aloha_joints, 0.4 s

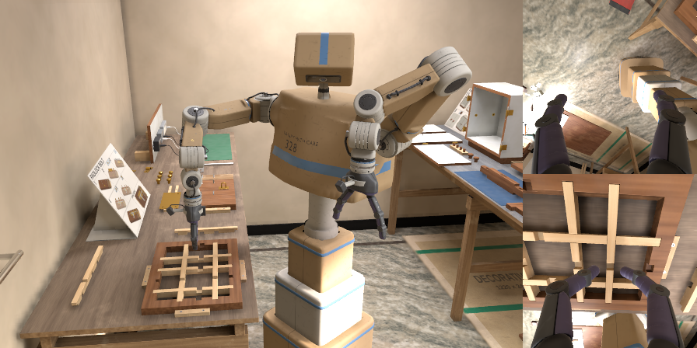R joints 90 15 -111 77 -69 4 -82, 435 -182 80, 1 -1 -100, -58 -82 0, 31, tips 0 -24 146, 0 23 146. L joints -11 140 16 130 -53 35 -116, 285 376 309, 0 0 -100, 0 -100 0, 126, tips 0 75 146, 0 -74 147. Torso joints 574. Base. Camera 1167 1030 849, -61 -71 -35, -76 65 -1
[-0.193, 2.447, 0.279, 2.260, -0.926, 0.605, -2.023, 1.00, 0.000, 0.075, 0.146, 0.000, -0.074, 0.147, 1.574, 0.255, -1.942, 1.335, -1.207, 0.071, -1.432, 0.24, 0.000, -0.024, 0.146, 0.000, 0.023, 0.146, 0.574, 0.000, 0.000, 0.000]

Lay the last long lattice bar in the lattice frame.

[-0.193, 2.447, 0.279, 2.260, -0.926, 0.604, -2.023, 1.00, 0.000, 0.075, 0.146, 0.000, -0.074, 0.147, 1.586, 0.259, -1.935, 1.342, -1.219, 0.083, -1.430, 0.25, 0.000, -0.024, 0.146, 0.000, 0.024, 0.147, 0.574, 0.000, 0.000, 0.000]
